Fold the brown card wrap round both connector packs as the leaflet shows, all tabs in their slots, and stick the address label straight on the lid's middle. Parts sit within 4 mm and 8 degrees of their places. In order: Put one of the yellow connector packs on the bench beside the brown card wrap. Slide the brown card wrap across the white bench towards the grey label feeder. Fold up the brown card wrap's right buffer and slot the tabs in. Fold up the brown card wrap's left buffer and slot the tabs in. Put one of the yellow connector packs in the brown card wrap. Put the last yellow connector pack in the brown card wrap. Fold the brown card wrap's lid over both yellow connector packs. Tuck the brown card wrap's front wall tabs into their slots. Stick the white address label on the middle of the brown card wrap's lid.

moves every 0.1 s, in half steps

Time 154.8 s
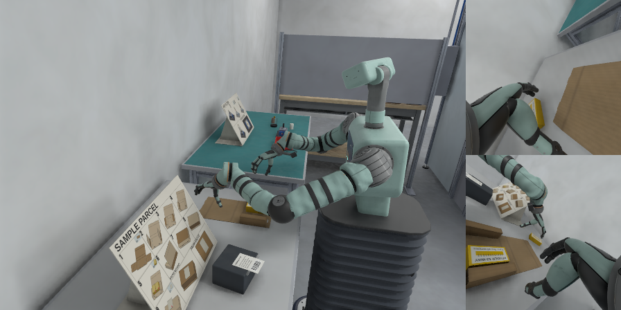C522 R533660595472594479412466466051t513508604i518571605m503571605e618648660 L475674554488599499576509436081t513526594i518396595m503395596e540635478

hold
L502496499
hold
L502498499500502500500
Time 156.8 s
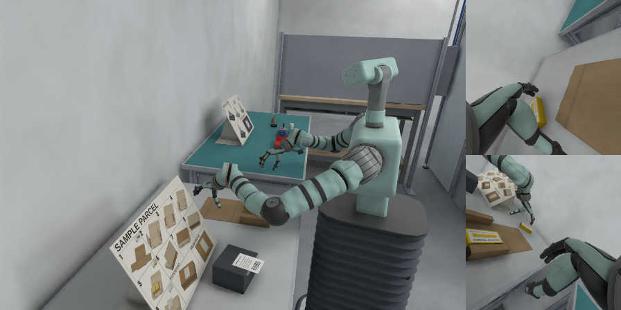C522 R544660612469594484408466480051t513508604i518571605m503571605e637648662 L475674553487599499576509436081t513526594i518396595m503395596e535635474

L499496446500492500500 B500499476
L499498446500492500500 B499499477
L497498447500490500500 B499499478
L498496448500490500500 B500499478
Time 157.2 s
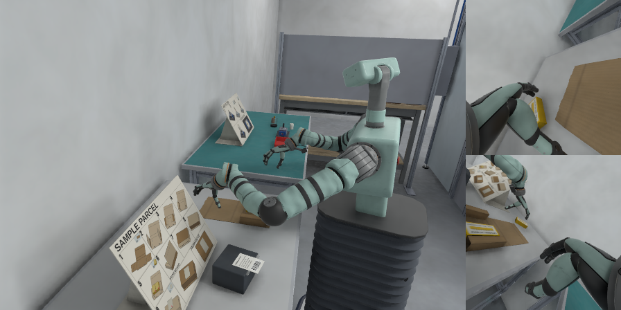C522 R549659618468594486407466487051t513508604i518571605m503571605e646648662 L475674553487599499576509436081t513526594i518396595m503395596e533634472

L498496451499492498500 B500499479
L496498452499492498500 B500499480
L499498456500492500500 B500499482
L498496461500492500500 B500500483
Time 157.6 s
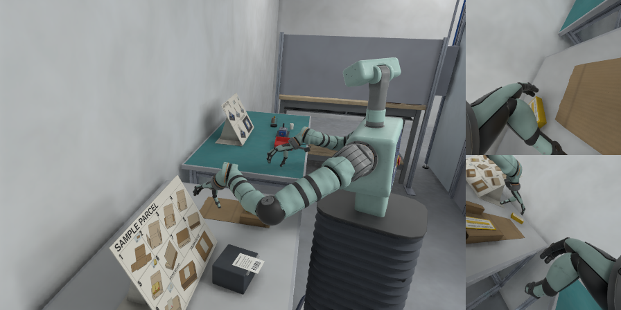C522 R554660624467594488406466493051t513508604i518571605m503571605e653648661 L475674553488599499577509436081t513526594i518396595m503395596e531632471

L499496466500494500500 B500500485
L498498468500496500500 B500499487
L499498473500496500500 B500499489
R503498500 L501496482500496500500 B500500491
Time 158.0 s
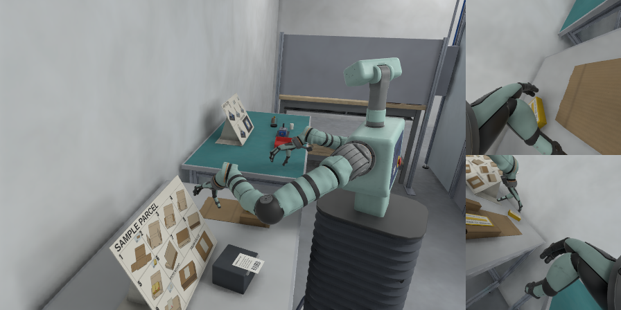C522 R557659627467594489406466496051t513508604i518571605m503571605e658648661 L475674553488599499576509436081t513526594i518396595m503395596e529631471

L502498486 B500500494
L500498490 B499500496
L501496494
hold
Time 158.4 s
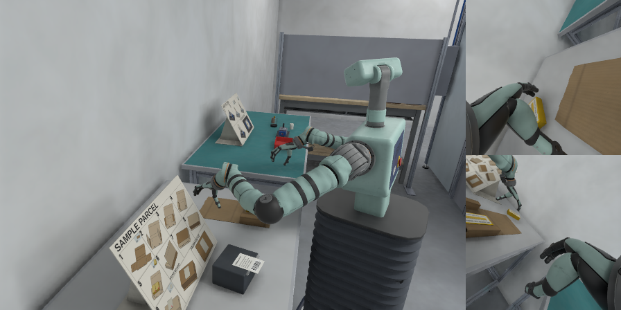C522 R558659627466594490406466497051t513508604i518571605m503571605e660648660 L475674553488599499576509436081t513526594i518396595m503395596e529631470

hold
hold
L480500500498504501500
L454502500497506502500
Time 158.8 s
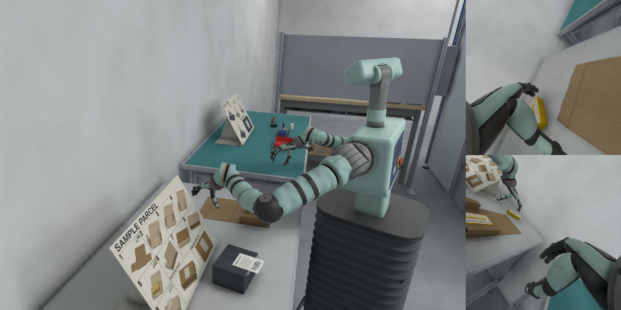C522 R558660627466594490406466497051t513508604i518571605m503571605e660648660 L471674553487599499575509434081t513526594i518396595m503395596e529630471

L432504499495510504500
L416506499494512505500
L409506499494514505500
L412506500495514506500
